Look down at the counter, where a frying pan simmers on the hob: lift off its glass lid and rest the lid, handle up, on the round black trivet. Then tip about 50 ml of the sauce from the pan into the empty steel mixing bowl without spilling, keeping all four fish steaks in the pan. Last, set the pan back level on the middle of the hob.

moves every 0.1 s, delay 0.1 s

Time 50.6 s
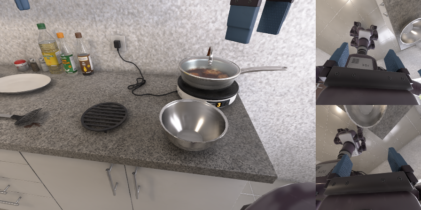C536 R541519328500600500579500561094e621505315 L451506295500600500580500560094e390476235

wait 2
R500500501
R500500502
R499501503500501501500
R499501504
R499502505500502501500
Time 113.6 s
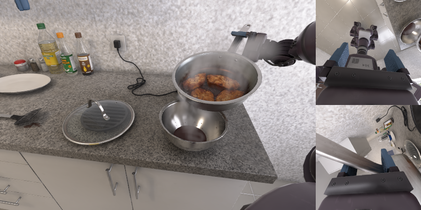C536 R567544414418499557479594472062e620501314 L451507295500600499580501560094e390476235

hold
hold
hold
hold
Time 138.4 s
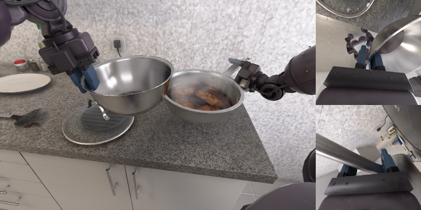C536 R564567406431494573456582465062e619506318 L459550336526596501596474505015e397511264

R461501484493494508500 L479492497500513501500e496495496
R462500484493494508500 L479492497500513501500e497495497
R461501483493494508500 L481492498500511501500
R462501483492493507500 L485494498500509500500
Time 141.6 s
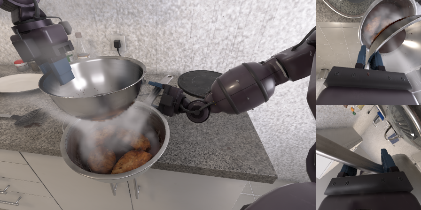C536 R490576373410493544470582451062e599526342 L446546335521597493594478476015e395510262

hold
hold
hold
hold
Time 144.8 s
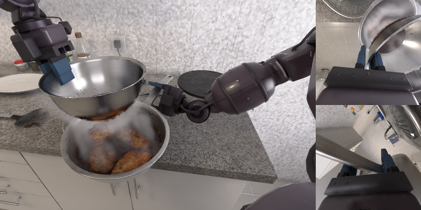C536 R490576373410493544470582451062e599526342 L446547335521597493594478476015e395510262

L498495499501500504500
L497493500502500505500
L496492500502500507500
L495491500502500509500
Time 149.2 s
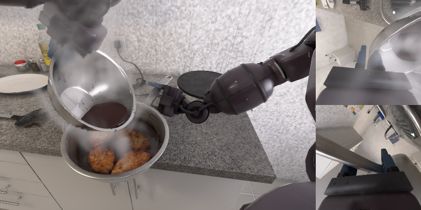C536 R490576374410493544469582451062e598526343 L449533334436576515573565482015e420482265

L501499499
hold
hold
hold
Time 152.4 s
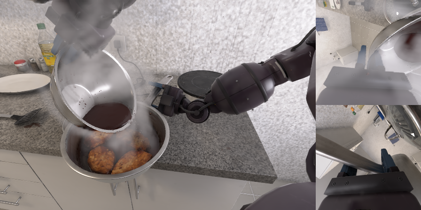C536 R490576374410493544469582451062e599526343 L452531333430570516568571483015e426476264

hold
L501498499
hold
hold
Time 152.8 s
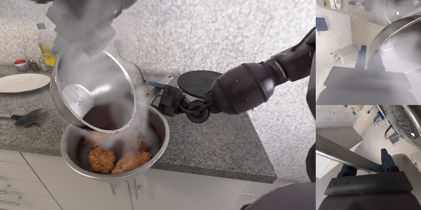C536 R490576374410493544469582451062e599526343 L452531333430570516568571483015e427476264

hold
hold
hold
hold
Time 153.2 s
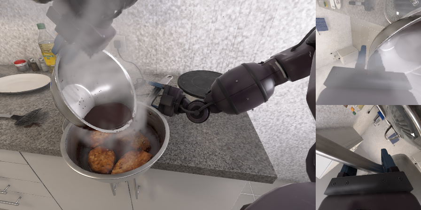C536 R490576374410493544469582451062e599526342 L452531333430570516568571483015e427476264

hold
hold
hold
hold
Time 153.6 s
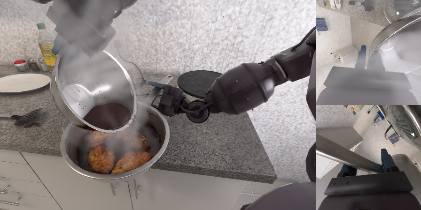C536 R490576374410493544469582451062e598526342 L452531333430570516568571483015e427476264

hold
hold
hold
hold
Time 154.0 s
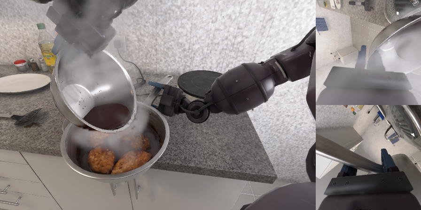C536 R490576374410493544469582451062e598526342 L452531333430570516568571483015e427476264

hold
hold
hold
hold
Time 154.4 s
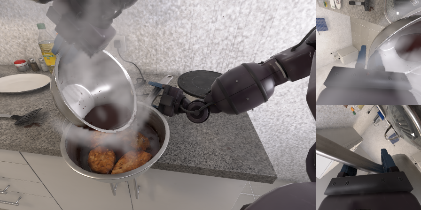C536 R490576374410493544469582451062e598526342 L452531333430570516568571483015e427476264

hold
hold
hold
hold
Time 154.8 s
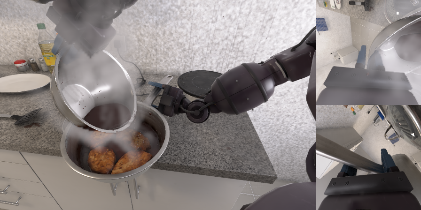C536 R490576374410493544469582451062e598526342 L452531333430570516568571483015e427476264

hold
hold
hold
hold
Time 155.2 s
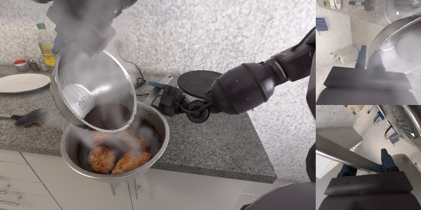C536 R490576374410493544469582451062e598526342 L452531333430570516568571483015e427476264

hold
hold
hold
hold
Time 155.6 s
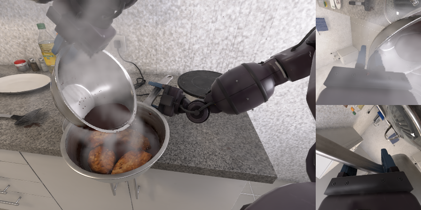C536 R490576374410493544469582451062e599526342 L452531333430570516568571483015e427476264

hold
hold
hold
hold
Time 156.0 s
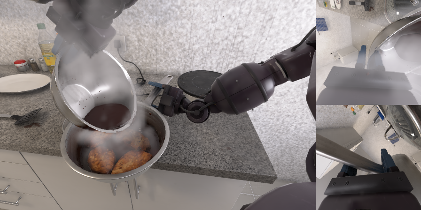C536 R490576374410493544469582451062e599526342 L452531333430570516568571483015e427476264

hold
hold
hold
hold
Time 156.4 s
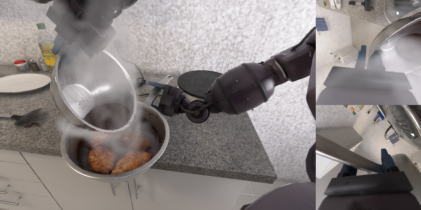C536 R490576374410493544469582451062e599526342 L452531333430570516568571483015e427476264

L502498499500500501500
L502498498
L503498498501500501500
L503498498501500501500
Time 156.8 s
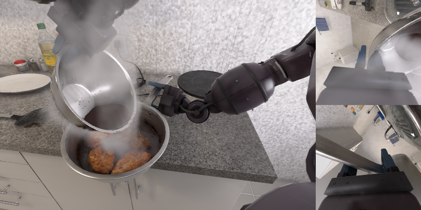C536 R490576374410493544469582451062e599526342 L452530333429569516567572483015e427476264

hold
L502498499
hold
hold
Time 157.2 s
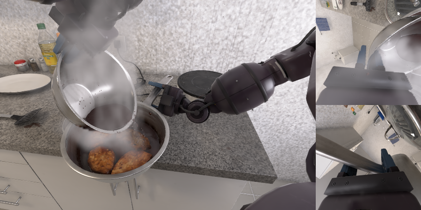C536 R490576374410493544469582451062e598526342 L453530333429568516566573484015e428476264

hold
hold
hold
hold
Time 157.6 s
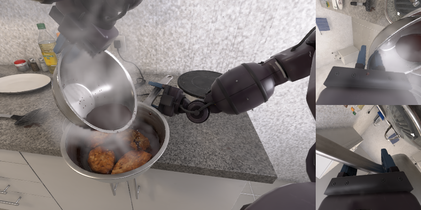C536 R490576374410493544469582451062e598526342 L453530333429568516566573484015e428476264

L501498498500500501500
L502498498
hold
L502498498501500501500
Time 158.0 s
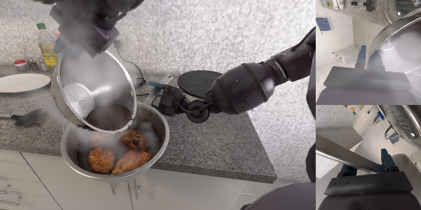C536 R490576374410493544469582451062e599526342 L453530333428567516565574484015e428476264

hold
L502498499500500500500
hold
L500499499
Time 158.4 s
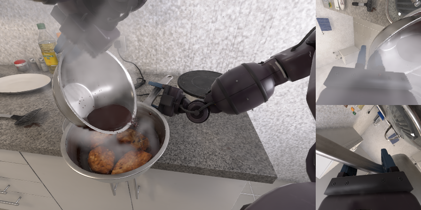C536 R490576374410493544469582451062e598526343 L453530333427567517565575484015e429476264

hold
hold
hold
hold
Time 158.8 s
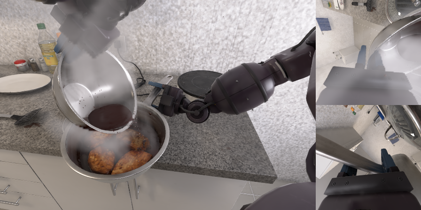C536 R490576374410493544469582451062e599526343 L453530333427567517565574484015e429476264

hold
hold
hold
hold
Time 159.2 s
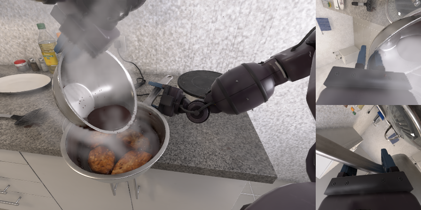C536 R490576374410493544469582451062e599526342 L453530333427567516565574484015e429476264

hold
hold
hold
hold
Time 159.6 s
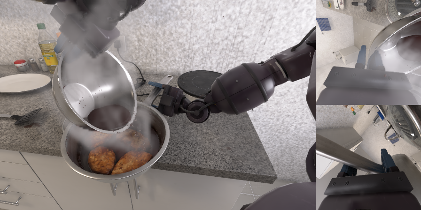C536 R490576374410493544469582451062e599526342 L453530333427567516565574484015e429476264

hold
hold
hold
hold
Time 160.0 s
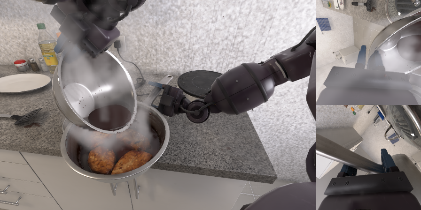C536 R490576374410493544469582451062e598526343 L453530333428567516565574484015e429476264

hold
hold
hold
hold
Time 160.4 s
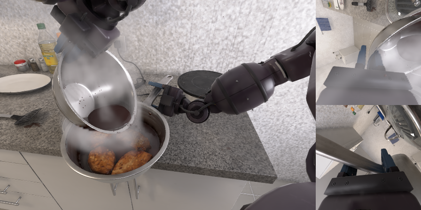C536 R490576374410493544469582451062e598526343 L453530333427567516565574484015e429476264

hold
hold
hold
hold
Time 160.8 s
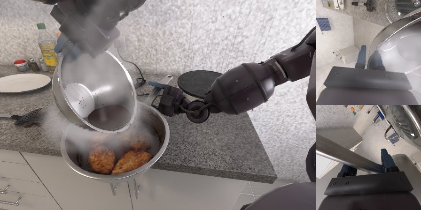C536 R490576374410493544469582451062e598526343 L453530333428567516565574484015e429476264

hold
hold
hold
hold
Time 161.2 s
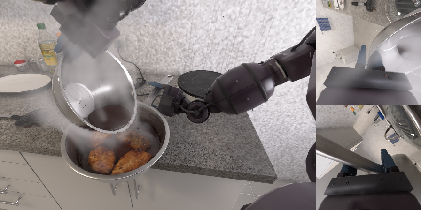C536 R490576374410493544469582451062e598526342 L453530333428567516565574484015e429476264

hold
hold
hold
hold
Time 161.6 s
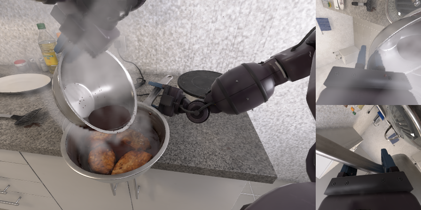C536 R490576374410493544469582451062e598526342 L453530333428567516565574484015e429476264

hold
hold
hold
hold
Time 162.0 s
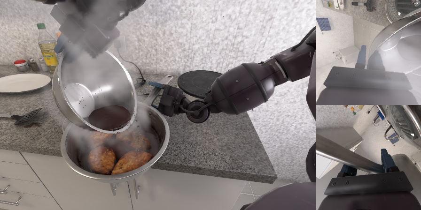C536 R490576374410493544469582451062e598526342 L453530333428567516565574484015e429476264

hold
hold
hold
L500499499500500499500
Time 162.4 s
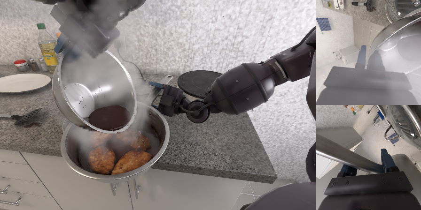C536 R490576374410493544469582451062e598526342 L453530333428567516565574484015e429476264

L498500500500500498500
L495502500499500495500
L492503501498500494500
L491503501498500492500
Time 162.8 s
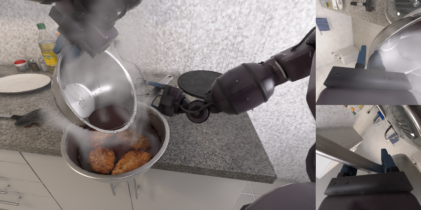C536 R490576374410493544469582451062e598526342 L452530333430569516567572484015e427476264

L490504502498500492500
L491504501498500492500
L491504501498500492500
L492504501498500491500
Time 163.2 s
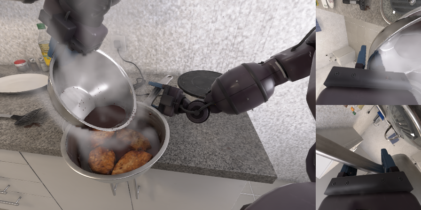C536 R490576374410493544469582451062e599526342 L448533334437577514574564481015e421479264

L493504501498500491500
L494504501498500491500
L495504501498500491500
L495504500497500490500
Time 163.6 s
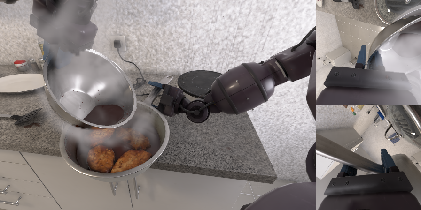C536 R490576374410493544469581450062e599526342 L445535335447584512582554480015e416482263

L495504500497500490500
L496504500498500490500
L497504500498500491500
L497504500498500491500
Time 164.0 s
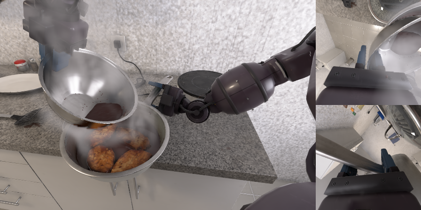C536 R490576374410493544469581450062e599526342 L443537336459591508588542478015e411485262

L497504500498500490500
L498503500498500490500
L499503499497500490500
L500503499497500490500
